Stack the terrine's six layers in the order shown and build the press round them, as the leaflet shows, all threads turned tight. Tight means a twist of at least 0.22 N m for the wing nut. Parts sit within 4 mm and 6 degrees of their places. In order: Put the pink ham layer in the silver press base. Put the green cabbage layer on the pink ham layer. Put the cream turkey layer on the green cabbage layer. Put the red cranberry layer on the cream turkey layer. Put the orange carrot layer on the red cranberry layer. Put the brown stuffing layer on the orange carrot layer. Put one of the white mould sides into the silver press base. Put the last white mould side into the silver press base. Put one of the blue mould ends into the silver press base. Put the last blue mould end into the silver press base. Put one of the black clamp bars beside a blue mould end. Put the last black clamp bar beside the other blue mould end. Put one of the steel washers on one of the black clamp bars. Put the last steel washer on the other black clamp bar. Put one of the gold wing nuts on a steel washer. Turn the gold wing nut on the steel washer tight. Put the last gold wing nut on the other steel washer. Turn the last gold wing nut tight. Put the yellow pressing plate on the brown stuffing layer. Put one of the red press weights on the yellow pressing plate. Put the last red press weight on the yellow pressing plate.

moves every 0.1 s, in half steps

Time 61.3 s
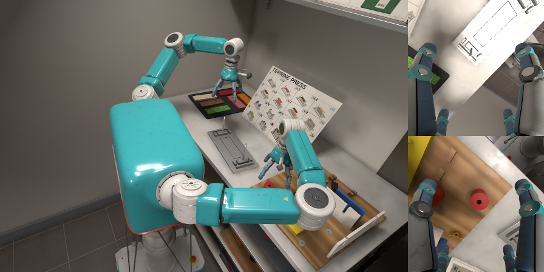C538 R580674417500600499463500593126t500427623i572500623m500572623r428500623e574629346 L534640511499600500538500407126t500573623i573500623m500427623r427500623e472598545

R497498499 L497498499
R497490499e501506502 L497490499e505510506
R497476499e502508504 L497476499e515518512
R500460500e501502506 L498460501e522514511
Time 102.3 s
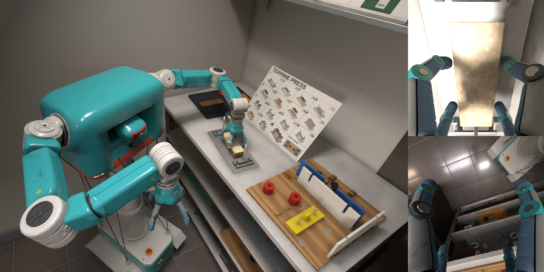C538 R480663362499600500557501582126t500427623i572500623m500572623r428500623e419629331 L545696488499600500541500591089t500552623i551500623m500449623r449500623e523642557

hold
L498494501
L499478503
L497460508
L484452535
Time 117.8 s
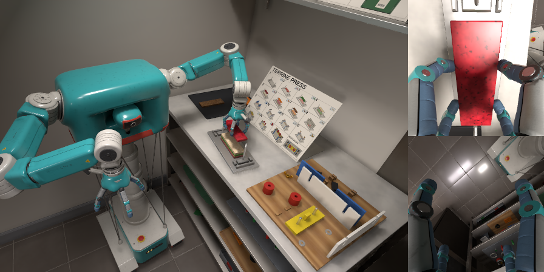C538 R441663373499600500582501558126t500427623i572500623m500572623r428500623e373630363 L545678489499600501460500408076t500545623i544500623m500456623r456500623e538610560

L499572503i495501500m499505500r506501500
L499548503i495501500m499505500r507501500
L500524500i495501499m499506499r507501499
L500506500i495501500m499506500r507501499
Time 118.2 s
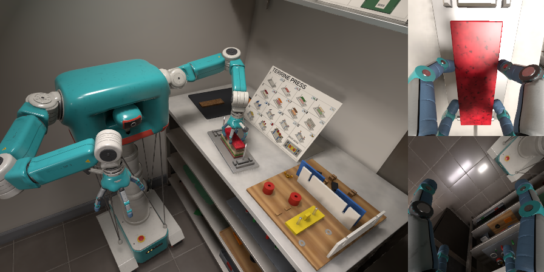C538 R441663373499600500582501558126t500427623i572500623m500572623r428500623e373630363 L545688489499600500460500408076t500545623i544500623m500456623r456500623e540616559

Li495501500m499506500r507501499
Li495501499m499505499r506501499
Li495501499m499506499r506501499
Li495501499m499506499r506501499
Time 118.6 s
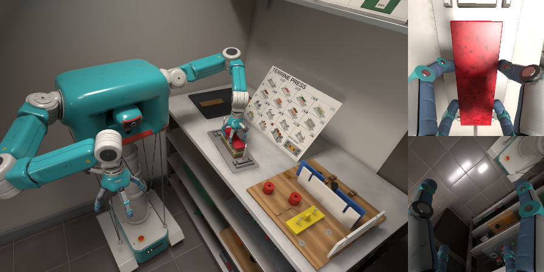C538 R441663373499600500582501558126t500427623i572500623m500572623r428500623e373630363 L545688489499600500460500408076t500545623i544500623m500456623r456500623e540616559

L499500503500502500500i496501500m499505500r507501500
L498512505i496501500m499505500r507501500
L498520505501500502500i495501500m499505500r507501500
L499520503i495501500m499506499r507501499
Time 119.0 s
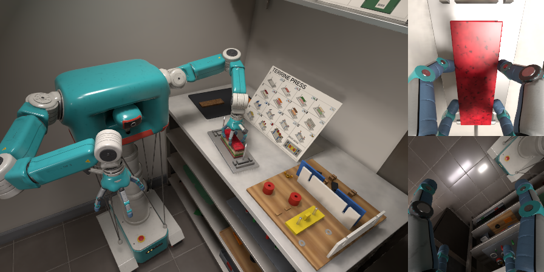C538 R441663373499600500582501558126t500427623i572500623m500572623r428500623e373630363 L545691489499600501460500409076t500545623i544500623m500456623r456500623e540617559

L500514500i495501500m499506499r507501499
L498506501i495501500m499506499r507501499
Lt500498500i497501500m499503500r504501500
Lt500499500i499500500m500501500r501500500
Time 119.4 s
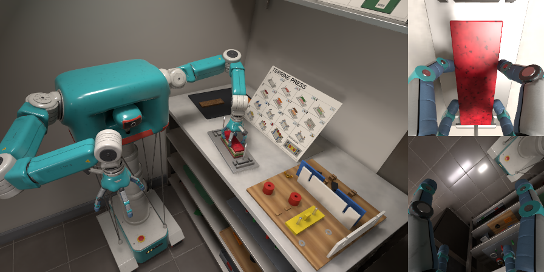C538 R441663373499600500582501558126t500427623i572500623m500572623r428500623e373630363 L545693489499600500460500408076t500545623i544500623m500456623r456500623e541618558

Lt500501500i501500500m500499500r499500500
Lt500503500i503500500m500497500r497500500
Lt500504500i504500500m500496500r496500500
Lt500505500i506500500m500494500r495500500
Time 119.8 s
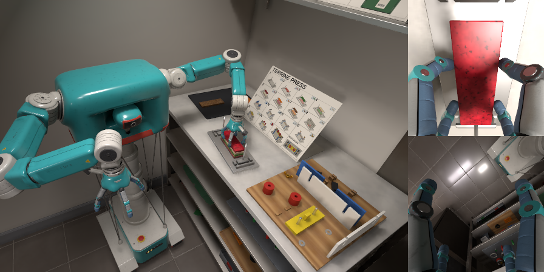C538 R441663373499600500582501558126t500427623i572500623m500572623r428500623e373630363 L545693489499600501460500408083t500548623i547500623m500453623r452500623e541618558

hold
Lt500502500i503500500m500497500
L498490501m500499500
L498470501
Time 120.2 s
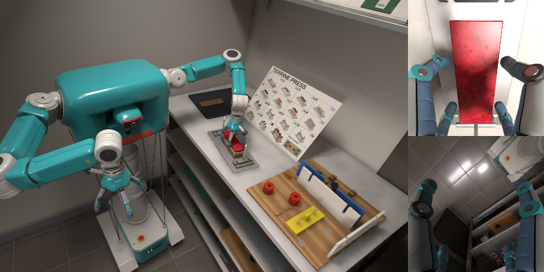C538 R441663373499600500582501558126t500427623i572500623m500572623r428500623e373630363 L545692489499600501460500409089t500551623i551500623m500449623r450500623e541618558

L499444503t500497500i498500500m500502500r502500500
L500416509t500493500i492500500m500508500r507500500
L504406529t500499500i499500500m500502500r501500500
L511420566t500501500i500500499
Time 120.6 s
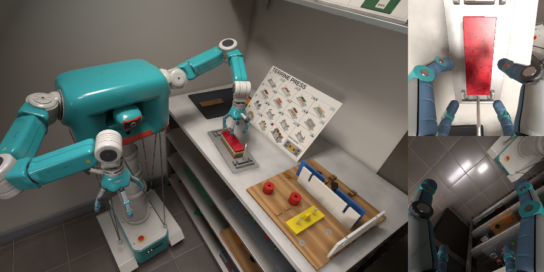C538 R441663373499600500582501558126t500427623i572500623m500572623r428500623e373630363 L546675494499600500460500408081t500547623i547500623m500453623r453500623e536606562

L516442597t500502500i502500500r498500500
L519460616502500499500e392386530
L522472623
L526478626
